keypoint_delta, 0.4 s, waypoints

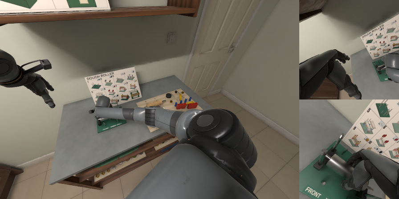R -323 669 476, 11 98 -18, -40 21 89, 54, tips 17 11 124, 27 82 125, 6 82 125, -13 40 66. L -409 284 296, 0 100 0, 66 0 -75, 96, tips 17 13 122, 29 -106 123, 6 -107 125, -18 -107 121. Base. Head -41 45. Camera 714, 0 71 70, 100 0 0

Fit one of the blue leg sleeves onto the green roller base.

R500442500499500505503498497t500499500i500500500m500500500r500500499 L500500500 E501500
